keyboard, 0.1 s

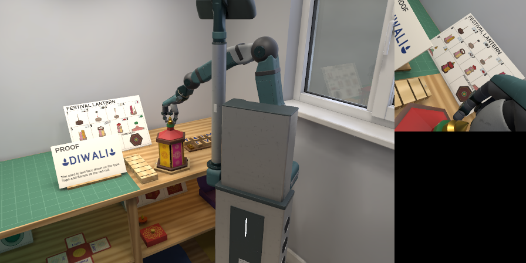R -136 490 1388, -3 100 2, -83 -4 56, 16, tips 13 25 124, 18 69 125, 7 45 69. Base. Camera 729, -1 37 93, 100 1 0

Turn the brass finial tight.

> x8 thumb -5 4 0 index 3 -3 0
